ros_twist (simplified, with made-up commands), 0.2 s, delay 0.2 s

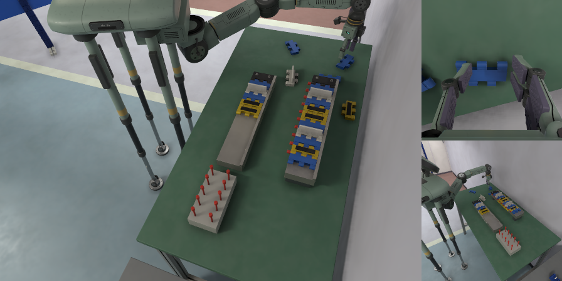R 898 42 49, 0 0 -100, 65 76 0, 60. Base. Camera 418 -1124 1035, -9 58 -81, 100 3 -9

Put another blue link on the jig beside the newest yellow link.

twist: {linear: {x: 0.000, y: -0.001, z: -0.052}, angular: {x: 0.00, y: 0.00, z: 0.00}}
gripper: {position: 0.060}
cmd_vel: {linear: {x: 0.000, y: 0.000}, angular: {z: 0.00}}
